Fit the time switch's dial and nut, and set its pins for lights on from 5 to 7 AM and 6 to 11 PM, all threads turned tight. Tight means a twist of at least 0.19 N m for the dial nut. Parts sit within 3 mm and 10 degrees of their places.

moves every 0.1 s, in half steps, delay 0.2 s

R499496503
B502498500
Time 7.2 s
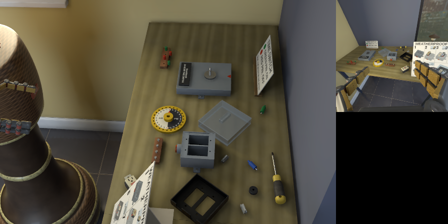C549 R393717448591540512510505401132e325590472

B508493500
R498498501 B516485500
B524477500
B531470500
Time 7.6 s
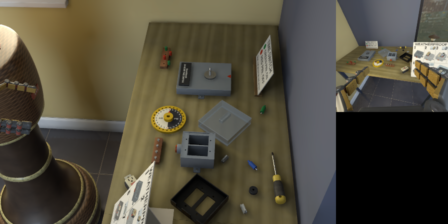C549 R394717447591540512510505401132e327590471

B537465500
B541461500
B544458499
B546456499
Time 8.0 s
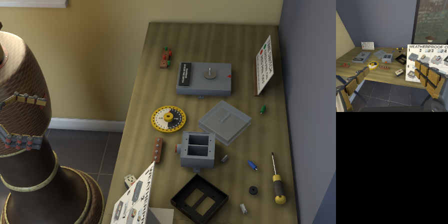C549 R406717432591540512510505401132e337590458

B547455500
B545457500
B542460500
B537465500
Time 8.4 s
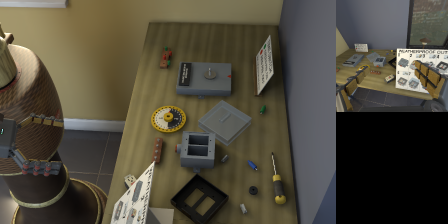C549 R422717412591540512510505401132e352590438

B531470500
B524477500
B517484500
B509492500
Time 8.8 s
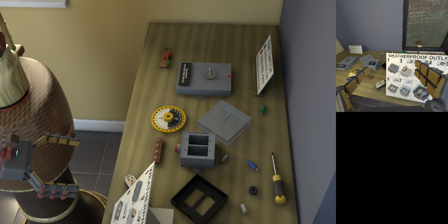C549 R434717396591540512510505401132e365589422

hold
hold
hold
hold
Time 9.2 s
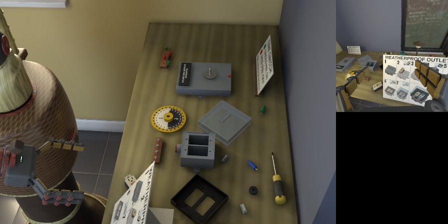C549 R437717393591540512510505401132e369589417

hold
hold
hold
hold
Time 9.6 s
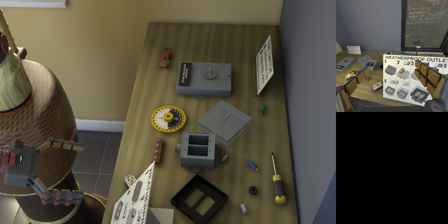C549 R437717393591540512510506401132e369590416

R501502513494498511460
R505506520487496526460
R510508526483494534460
R509510529481494535500
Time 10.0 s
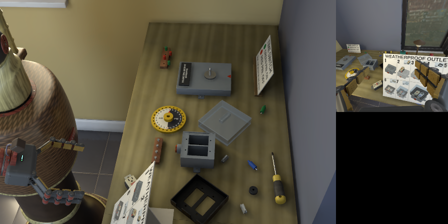C549 R437718394589545512511504401132e370589418

R509512529481492535500
R508512527483490534460
R508512527484488536460
R510512531484488536460
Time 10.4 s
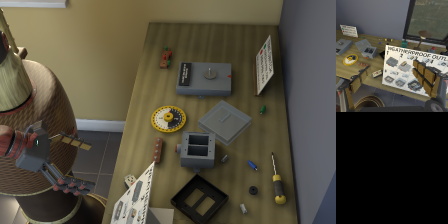C549 R439721399575566508516494402120e374580433

R510512533483486534460
R510514537483484534460
R511514539484482532468
R514516540485480531500
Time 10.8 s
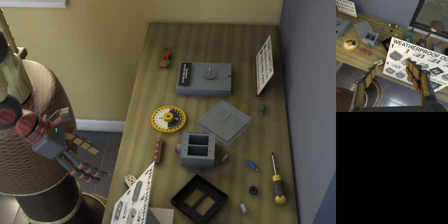C549 R442724405555583506528488405084e377575444

R515518542485478531500
R515518544485478531500e539496513
R518520549488476527500e542502514
R520520553489472525500e544508511
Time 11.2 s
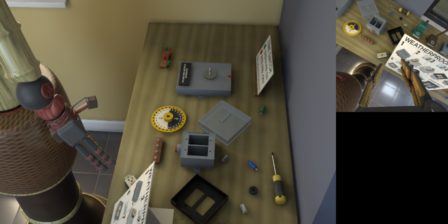C549 R445728413535594502544486411056e383572449

R519522555489470525500
R521524556490468522500
R523526560493466519500
R525526564494464516500
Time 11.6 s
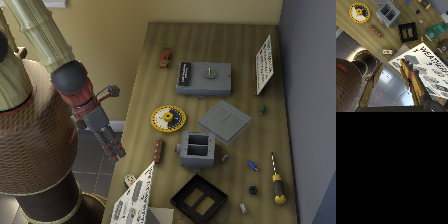C549 R449733424517599499563488423056e392573452

R526526567496462511500
R527528569497462508500
R527530569498460505500
R529530568500460504500
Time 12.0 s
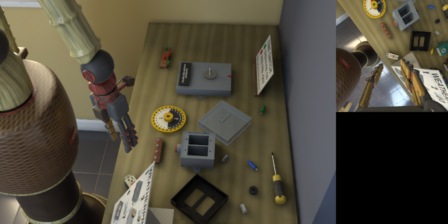C549 R455739437507600497581493442056e403576455

R529528568501460502500
R530530570500460500500
R530530570501460497500
R530530570501460497500
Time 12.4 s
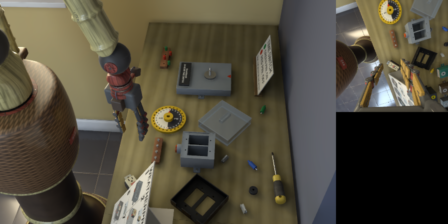C549 R461746451504600497594495467056e414580460

R529528568501460497500
R529528568501460497500
R531528567500460496500
R530530565500460496500
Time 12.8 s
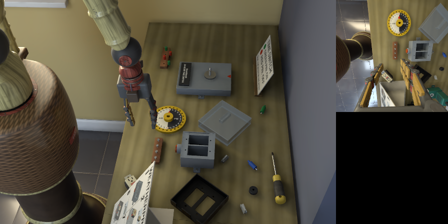C549 R467752466506600498600494495056e422585467

R530530565500460496500
R528532566500460496500
R530532565500460496500
R528534566500460496500
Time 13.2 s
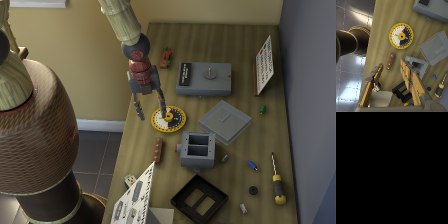C549 R474759480508600499597492523056e430591476

R529536564499460498500
R528540562498460501500
R527544558497460503500
R521548552498460505500
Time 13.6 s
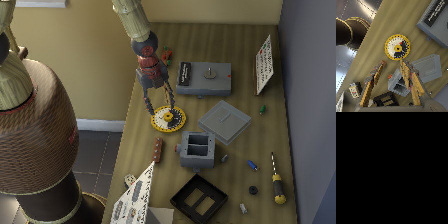C549 R480767493509600500586492550056e437598485

R515556542498462510500
R511558530499466512500
R505552515500478509500
R502540504500490504500
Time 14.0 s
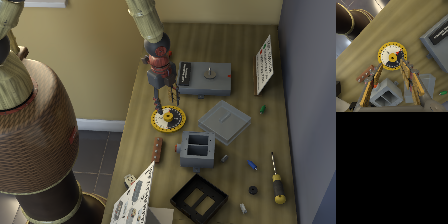C549 R484778504503600500570498572056e446608493

R497522497
hold
hold
hold
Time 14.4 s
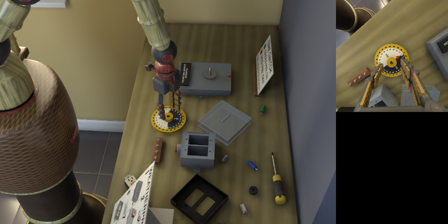C549 R485786505500600499564501577056e451617495

hold
hold
hold
hold
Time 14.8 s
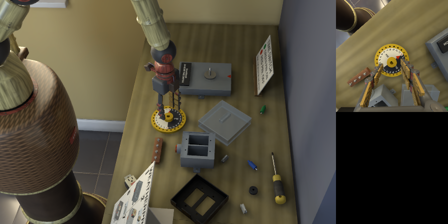C549 R485786505500600499564500576056e451617495

R497492497
hold
R497494497
hold
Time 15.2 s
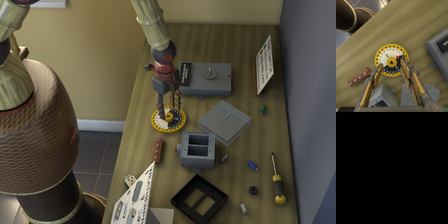C549 R485785505500600499564500576056e451616495

hold
R495512498
R491526500501500502492
R491532500
R498524501
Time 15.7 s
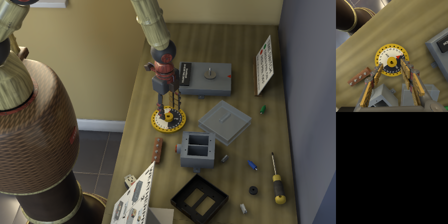C549 R485786505500600499564500576056e451617495

R497516499
R497508499
R497502499
hold
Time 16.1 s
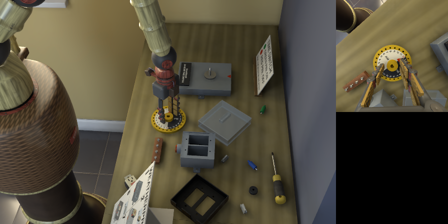C549 R484792505499600500564501576048e454622496

hold
R499496498500500500475
hold
hold
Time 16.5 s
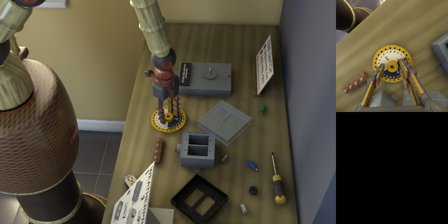C549 R484793505499600500564501576048e455622496

hold
hold
hold
hold
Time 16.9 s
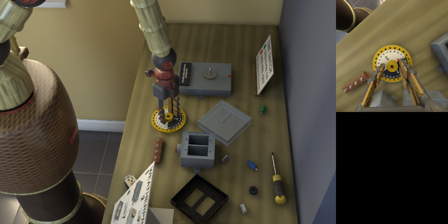C549 R484793505499600500564501576044e455622496

hold
hold
hold
hold
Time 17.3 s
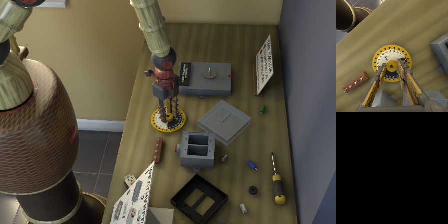C549 R484793505499600500564501576034e455622496

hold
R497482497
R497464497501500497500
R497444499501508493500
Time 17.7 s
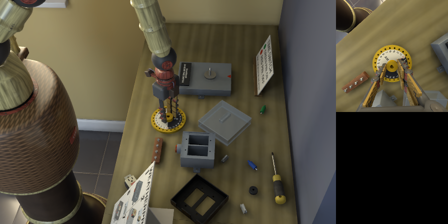C549 R484793505499600500564501576034e455622496

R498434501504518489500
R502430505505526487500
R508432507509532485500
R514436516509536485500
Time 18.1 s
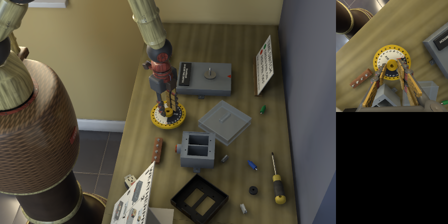C549 R484782505505600501570496571035e449614495

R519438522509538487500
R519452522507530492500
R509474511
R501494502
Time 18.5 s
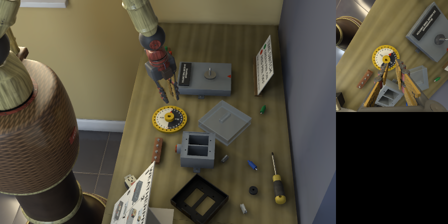C549 R488770509515599505585485551023e441604494

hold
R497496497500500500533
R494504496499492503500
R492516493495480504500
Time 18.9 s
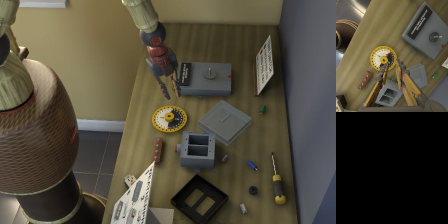C549 R489768510516599505586484548023e439602494

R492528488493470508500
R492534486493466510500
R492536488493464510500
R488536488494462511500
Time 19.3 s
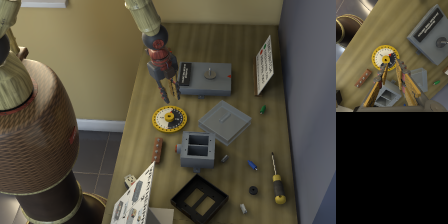C549 R488773509511599503579489560028e442605495

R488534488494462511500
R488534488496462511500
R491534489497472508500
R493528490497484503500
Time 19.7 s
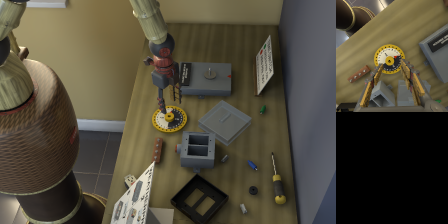C549 R486781507502600501561498579056e447611495

R494516492
R497504497
hold
hold
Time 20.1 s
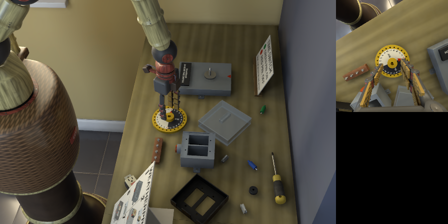C549 R485786505499600500552501585056e451617495

hold
R499510498
R500524500502500499492
R497530499
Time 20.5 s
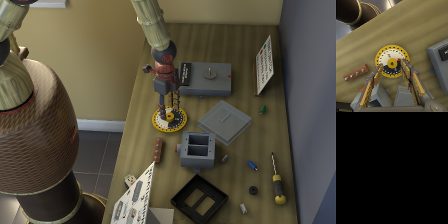C549 R485786505500600500552501585056e451617495

R500522500
R497514499
R497508499
R497504497
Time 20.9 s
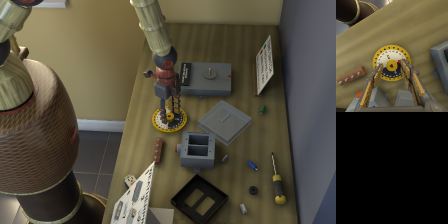C549 R485792505500600500552500585055e454622496

hold
hold
R497496499500500500475
hold
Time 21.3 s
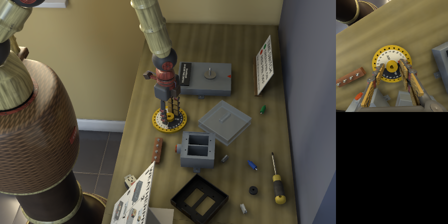C549 R485793505500600500552500585048e455623496

hold
hold
hold
hold
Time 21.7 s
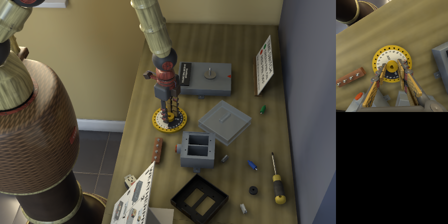C549 R485793505500600500552500585035e455623496

hold
hold
hold
hold
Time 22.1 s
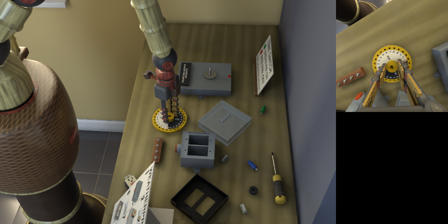C549 R485793505500600500552500585034e455623496

R497482499
R497466499
R499446498502508495500
R499436498502516490500
R502430504505524487500
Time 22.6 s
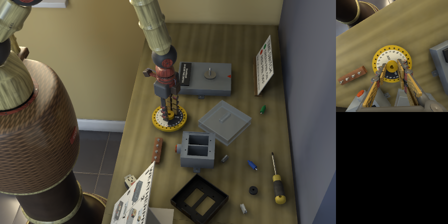C549 R485789506500600500552500585034e453621496

R506430508507530486500
R513434514509534485500
R518436520509536487500
R524440529508536490500
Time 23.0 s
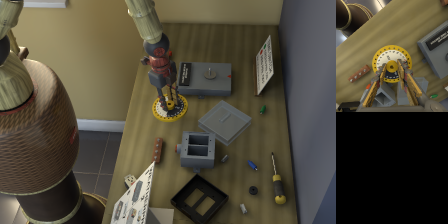C549 R486776507510599503567491574034e445609494

R532446536510536493500
R538456544509536496500
R542466549510536498500
R546478552510536498500
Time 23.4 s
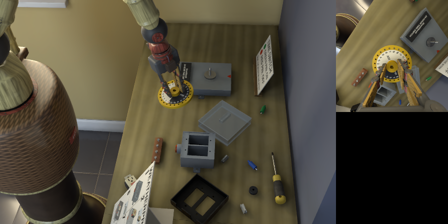C549 R492765513518598506582482554034e438601495

R546486554511538499500
R545490556510538502500
R545494554510538502500
R546494554508536503500
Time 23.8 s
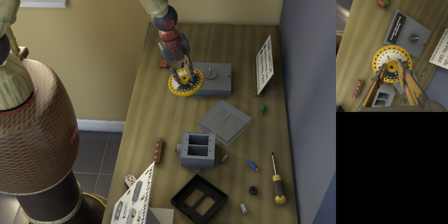C549 R502762524519598507593480529034e438602499

R546494554509536505500
R546494554507536506500
R545496554505538506500
R544498553504538509500
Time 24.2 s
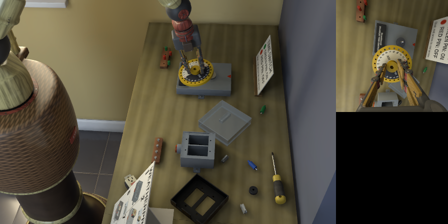C549 R512762536517598507598482503034e441607505

R543502551503536512500
R542504549501534513500
R540510545500534513500
R534518540497534512500
